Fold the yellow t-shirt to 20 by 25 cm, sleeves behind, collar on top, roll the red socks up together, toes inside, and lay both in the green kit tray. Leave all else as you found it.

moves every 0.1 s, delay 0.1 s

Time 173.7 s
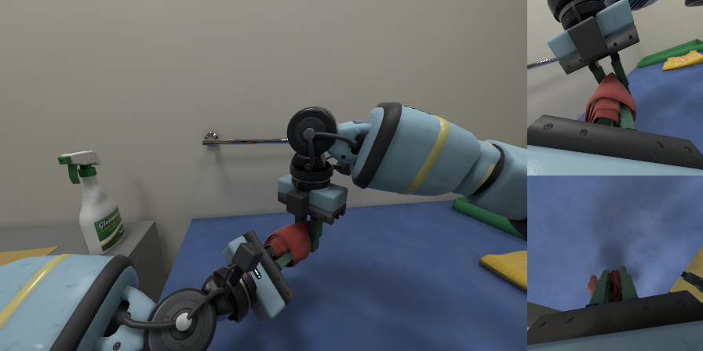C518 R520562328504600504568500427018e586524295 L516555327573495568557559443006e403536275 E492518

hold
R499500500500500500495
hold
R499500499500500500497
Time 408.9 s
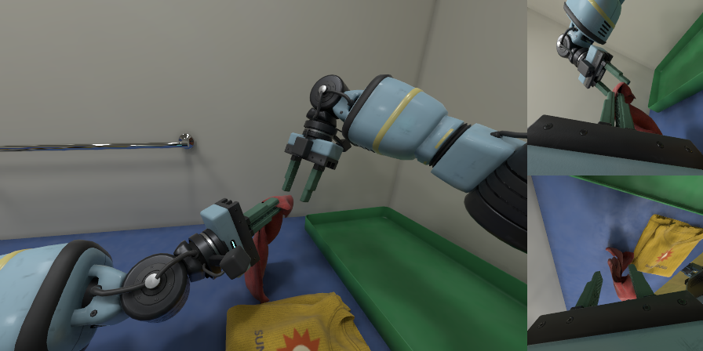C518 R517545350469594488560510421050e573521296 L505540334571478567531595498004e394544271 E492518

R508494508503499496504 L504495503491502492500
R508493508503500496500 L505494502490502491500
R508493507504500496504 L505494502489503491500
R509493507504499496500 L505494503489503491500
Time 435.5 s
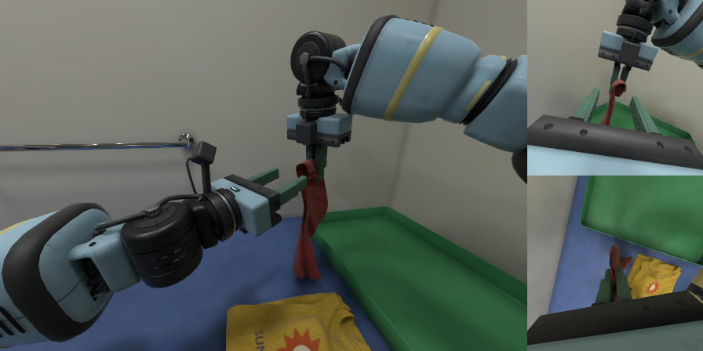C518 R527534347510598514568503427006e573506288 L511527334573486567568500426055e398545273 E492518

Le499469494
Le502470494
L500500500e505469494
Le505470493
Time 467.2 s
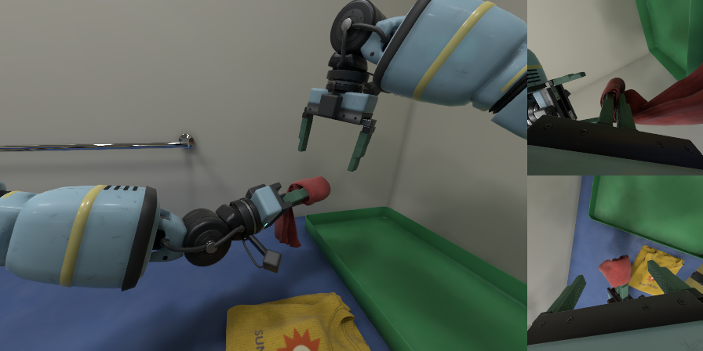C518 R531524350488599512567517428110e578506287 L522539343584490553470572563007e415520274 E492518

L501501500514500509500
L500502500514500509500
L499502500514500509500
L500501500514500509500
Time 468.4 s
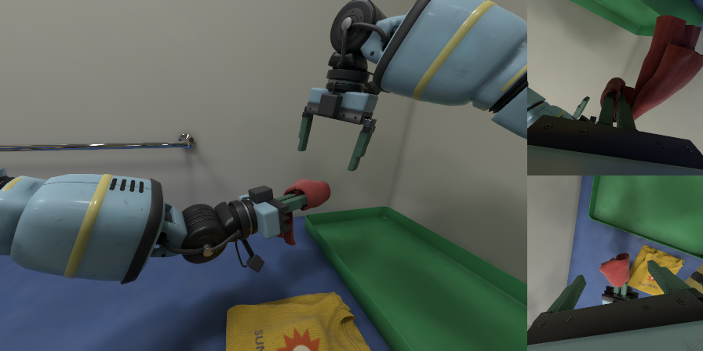C518 R531524350488599512567517428110e577506287 L522541343588493548453512588007e418514273 E492518

hold
hold
hold
hold
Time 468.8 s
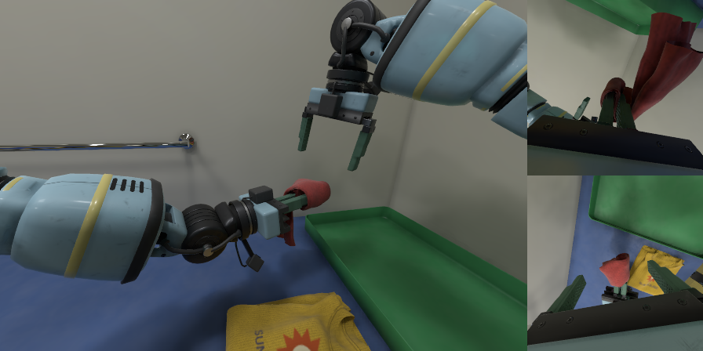C518 R531524350488599512567517428110e577506287 L522541343588493548453511588007e419514273 E492518

hold
hold
hold
hold
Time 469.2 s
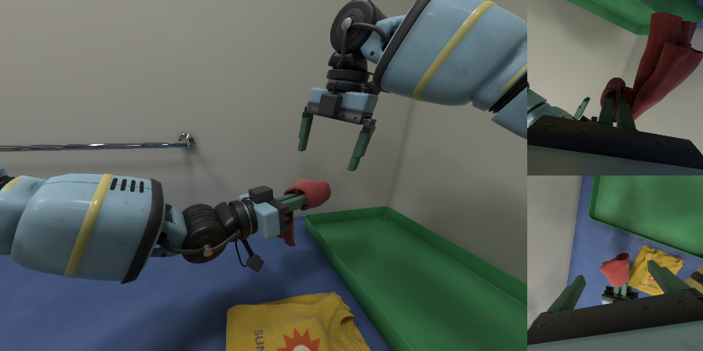C518 R531524350488599512567517428110e577506287 L522541343588493548453511588007e419514273 E492518

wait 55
R498501500499501500500
R496502500499502499500
R495503500499503498500
R495503500499504498500
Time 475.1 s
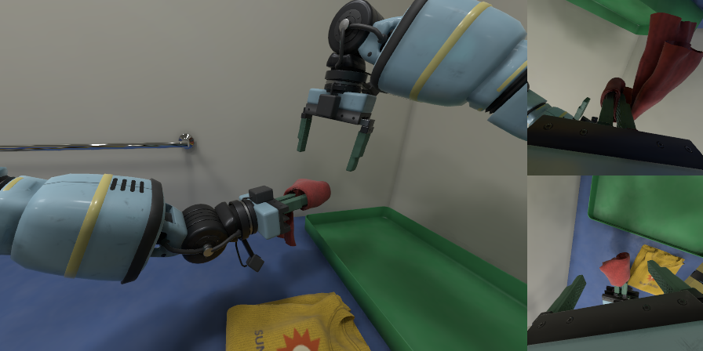C518 R531525350489599512566516427110e576506288 L522541343588493548453511588007e419514273 E492518

R494504500498505498500
R493505500498506498500
R493505500498506497500
R494506499498506497500
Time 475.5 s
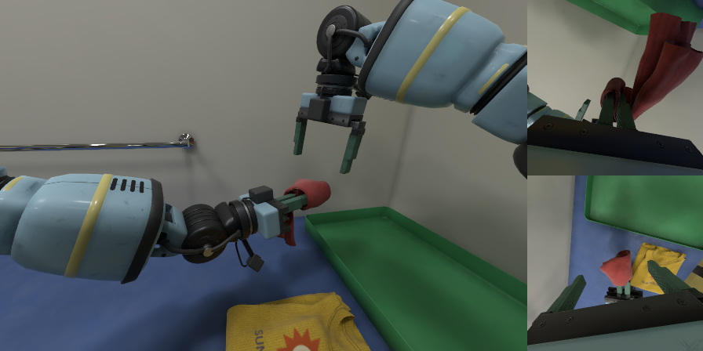C518 R528526350493599510561512422110e572506288 L522541343588493548453511588007e419514273 E492518

R494507499497507497500
R495507500497507497500
R496508500498507497500
R498509499498506497500
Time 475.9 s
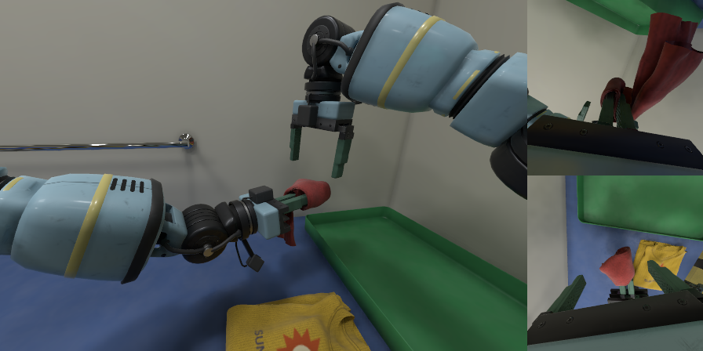C518 R526529350498600507553507416110e567506289 L522541343588493548453511588007e419514273 E492518

R499510499498504498500
R499510500
R500510500
R500511500
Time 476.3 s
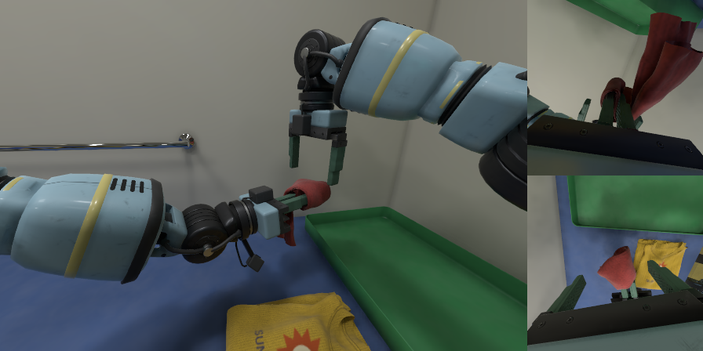C518 R525533349502600504548503412110e567508290 L522541343588493548453511588007e419514273 E492518

R500512500
R499512500
R500512500
R500512500
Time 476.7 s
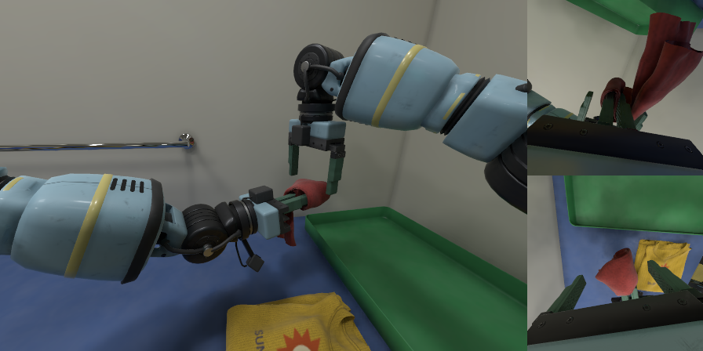C518 R525538349501600505548503412110e570510291 L522541343588493548453511588007e419514273 E492518

R500511500
R500511500
R500510500
R500509500
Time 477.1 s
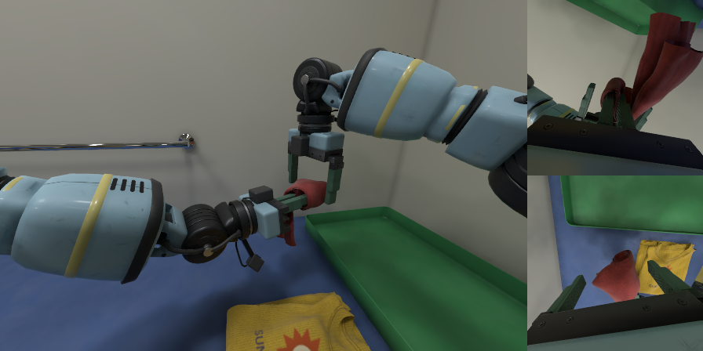C518 R525543349501600505548503413110e573512292 L522541343588493548453511588007e419514273 E492518

R500508500
R500507500
R500504500
hold
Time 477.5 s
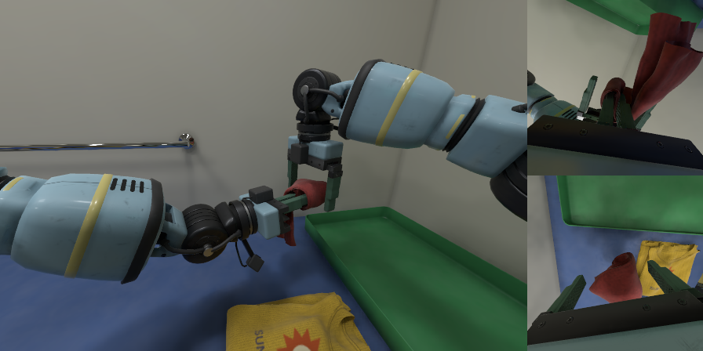C518 R525547349501600504548503413110e574513292 L522541343588493548453511588007e419514273 E492518

hold
R500500500500500500495
hold
R500500500500500500495
R500500500500500500495
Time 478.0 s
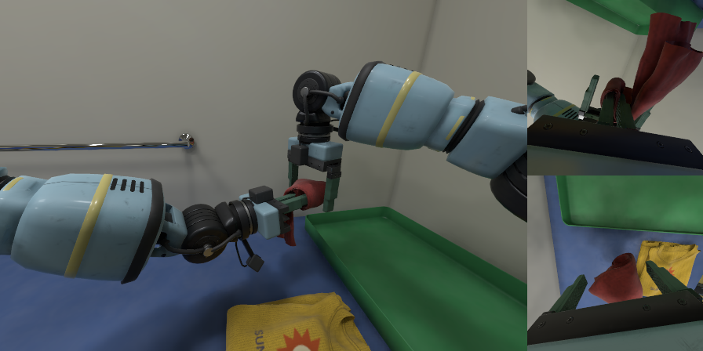C518 R525547349501600504548503413105e574513292 L522541343588493548453511588007e419514273 E492518

hold
R500500500500500500496
hold
R501500499500500500495
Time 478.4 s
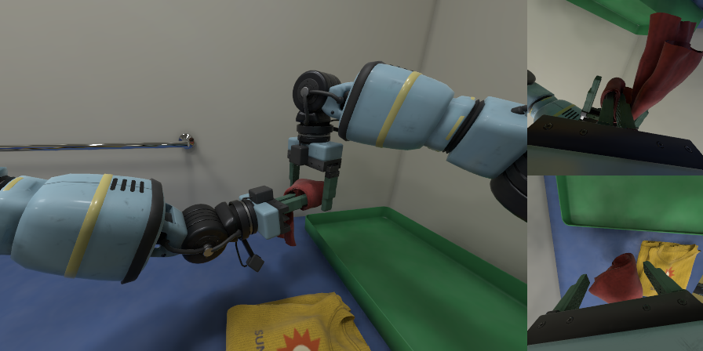C518 R525547349501600504548503413096e574513292 L522541343588493548453511588007e419514273 E492518

R502500499
R502499498500500500495
R502500497
R503500497500500500495
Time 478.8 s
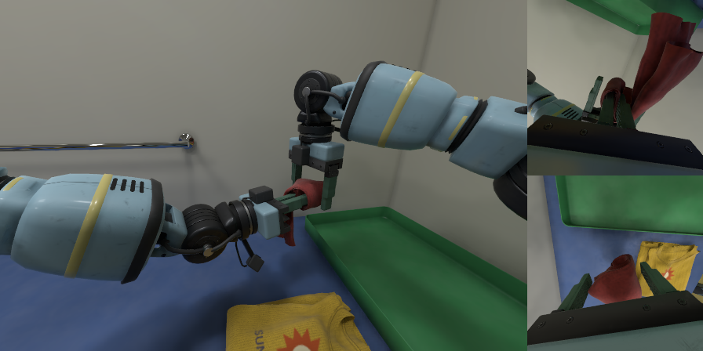C518 R525547349501600504548503412086e575513292 L522541343588493548453511588007e419514273 E492518

R504500497
R504500497500500500495
R503500497
R502499498500500500495
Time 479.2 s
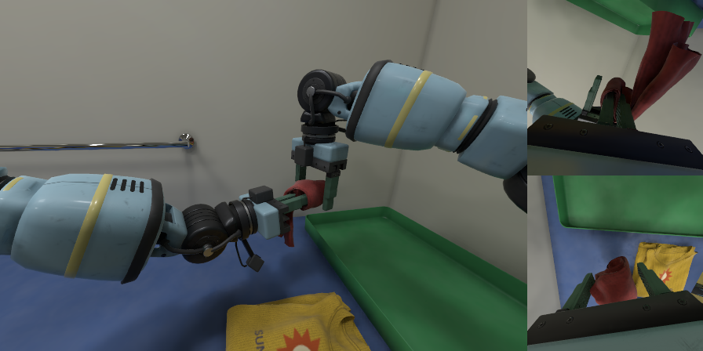C518 R527547347501600505548503413076e578513292 L522541343588493548453511588007e419514273 E492518

R501500498
R501500498500500500495
R501500499
R501500500500500500495
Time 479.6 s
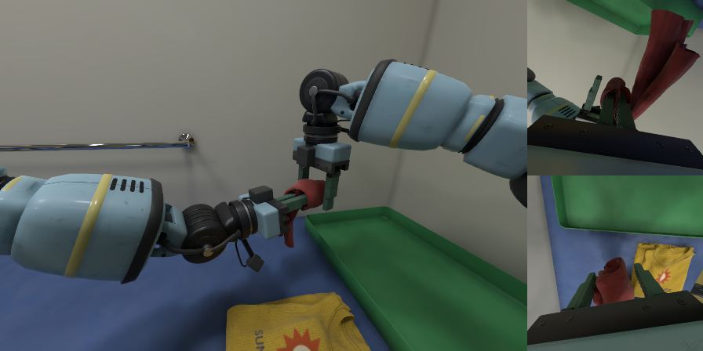C518 R527547346502600505548503413066e579513292 L522541343588493548453511588007e419514273 E492518

hold
R501500500500500500495
hold
R500500499500500500495
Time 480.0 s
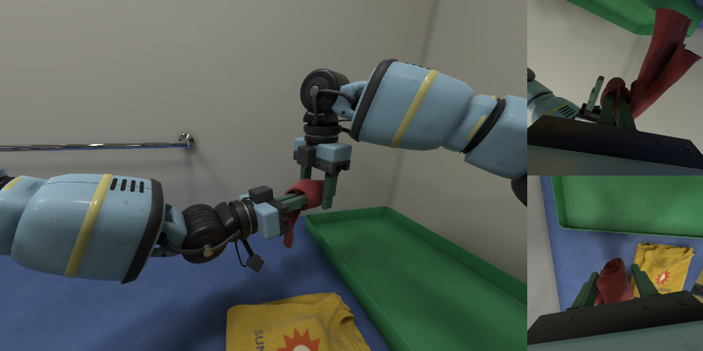C518 R528547346501600505548503413056e579513291 L522541343588493548453511588007e419514273 E492518

hold
R500500500500500500495
hold
R500500500500500500495
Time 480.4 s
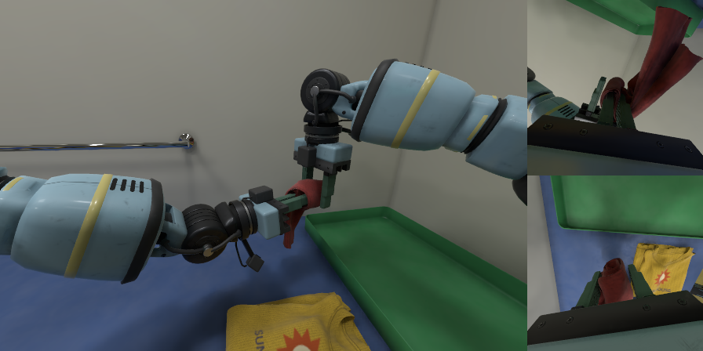C518 R528547346501600505548503413046e579513291 L522541343588493548453511588007e419514273 E492518

hold
R500500500500500500495
hold
R500500500500500500495
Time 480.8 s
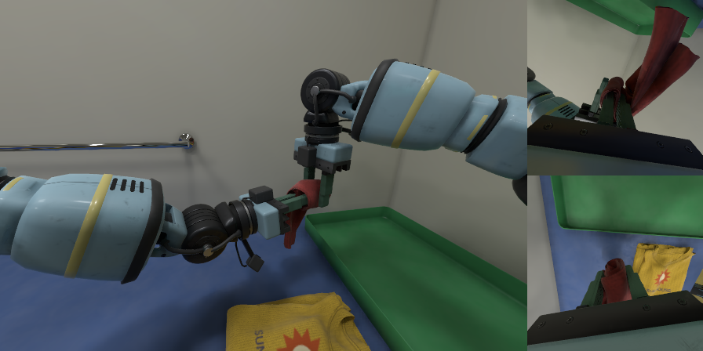C518 R528547346501600505548503413036e579513291 L522541343588493548453511588007e419514273 E492518

hold
R500500500500500500495
hold
R500500500500500500495
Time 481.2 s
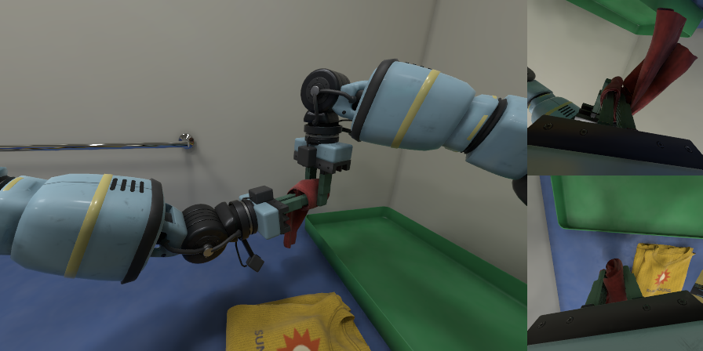C518 R528547346501600505548503412027e579513291 L522541343588493548453511588007e419514273 E492518

hold
R500500500500500500495
hold
R500500500500500500495
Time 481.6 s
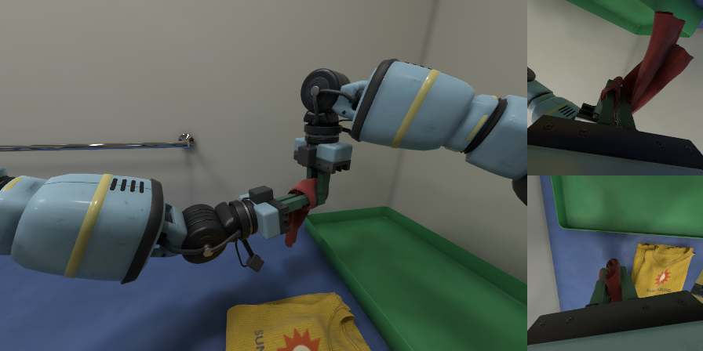C518 R528547346501600505548503412018e579513291 L522541343588493548453511588007e419514273 E492518

hold
R500500499500500500495
hold
hold
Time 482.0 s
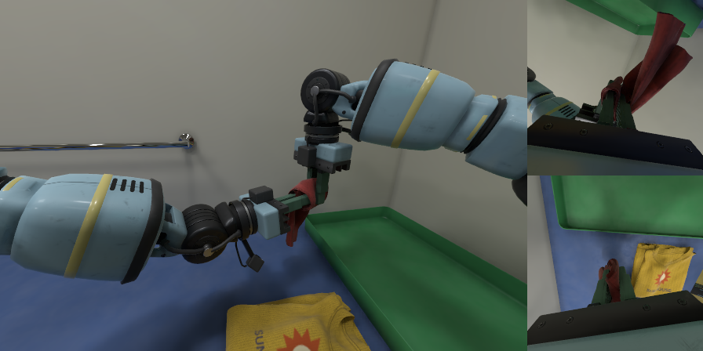C518 R528547346501600505548503412014e579513291 L522541343588493548453511588007e419514273 E492518

R500500500
R500500500500500500496
R500500500500500500504
hold
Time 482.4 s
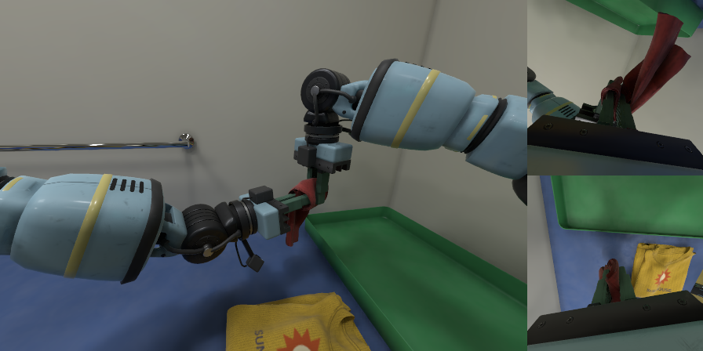C518 R528547346501600505548504412014e579513291 L522541343588493548453511588007e419514273 E492518

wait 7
L500500501500500500508
hold
hold
hold
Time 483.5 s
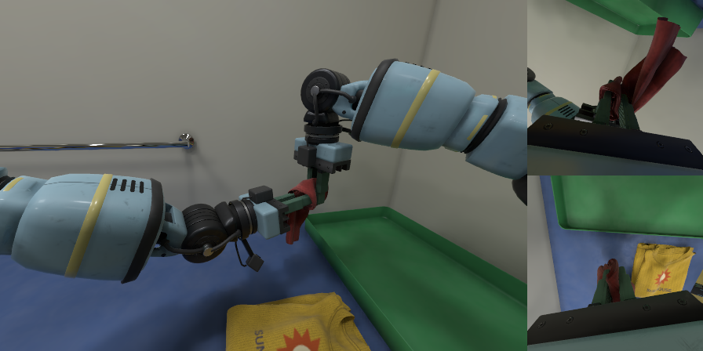C518 R528547346501600505548503412013e579513291 L522541343588493548453511588015e419514273 E492518

hold
L500500499
L499500499
L497500499
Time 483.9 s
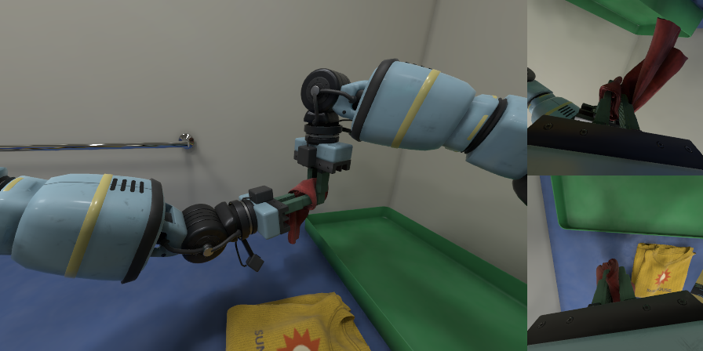C518 R528547346501600505548504412013e579513291 L522541343588493548453511588015e419514273 E492518

L496500498
L495500498
L495500497
L494501497
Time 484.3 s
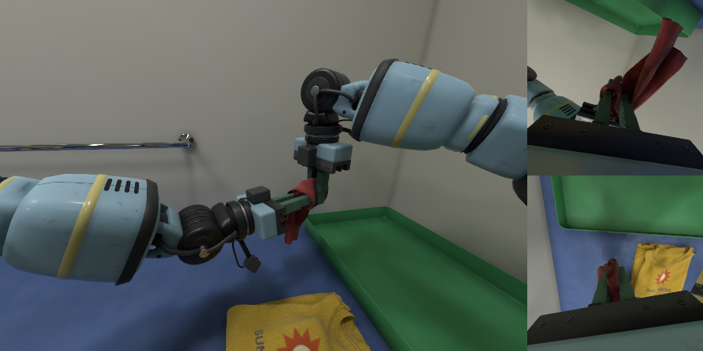C518 R528547346501600505548504412013e579513291 L521541342588493548453511588015e417514272 E492518

L494501497
L493501496
L493501496
L492501496e490503498
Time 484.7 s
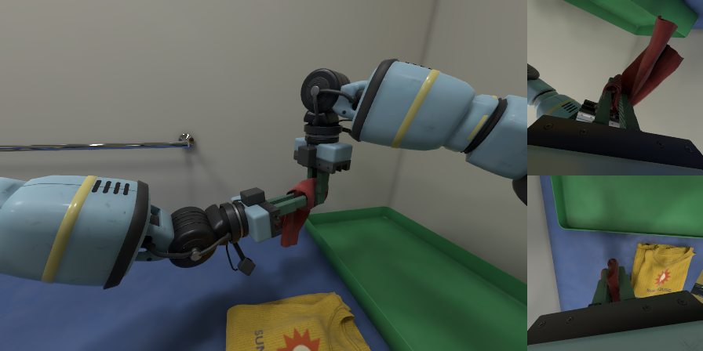C518 R528547346501600505548504412013e579513291 L518541341588493548453511588015e414514271 E492518

L491501495e486506498
L489501494e485506497
L488500493e484506496
L488501493
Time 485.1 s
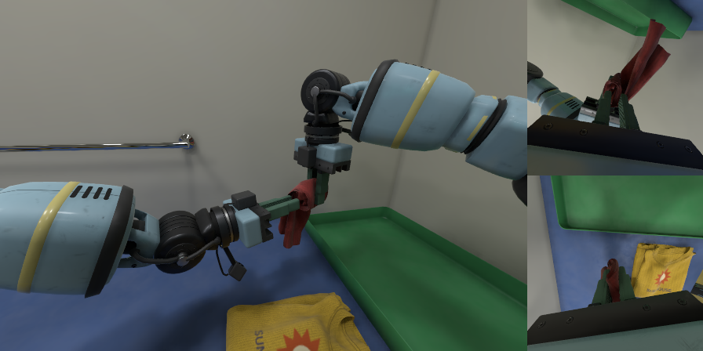C518 R528547346501600505548504412013e579513291 L514542339588493548453511588015e409516270 E492518

L487501493
L487501493
L487501493
L488501493
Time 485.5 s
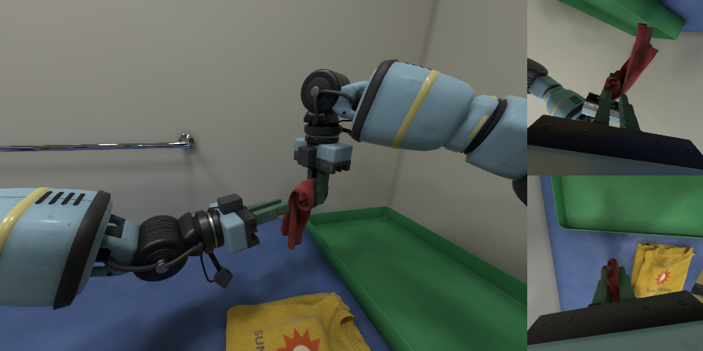C518 R528547346501600505548504412013e579513291 L508542336588493548453511588015e403517267 E492518

L490501494e487505495
L492500496e488509497
L495501497e491508498
Le495505499
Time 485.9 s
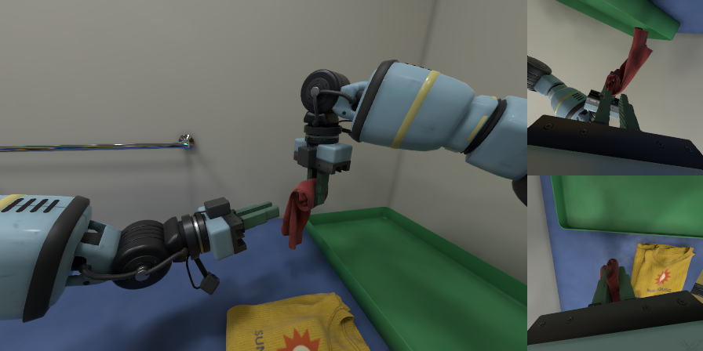C518 R528547346501600505548504412013e580513292 L504542333588493548453511588015e397519265 E492518

L499500500
hold
hold
hold
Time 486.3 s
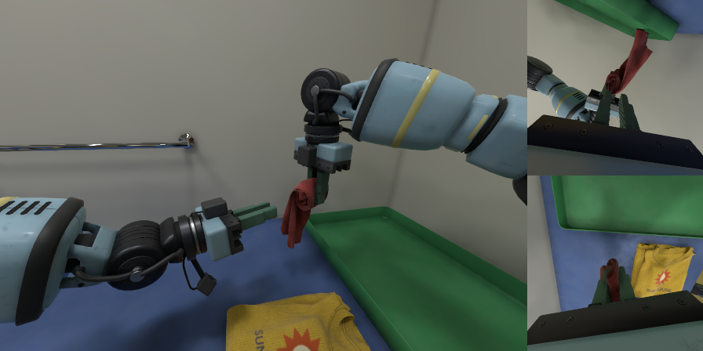C518 R528547346501600505548504412013e579513291 L503542333588493548453511588015e396520265 E492518

hold
hold
hold
R500500500500499501500 L501499500495499498503
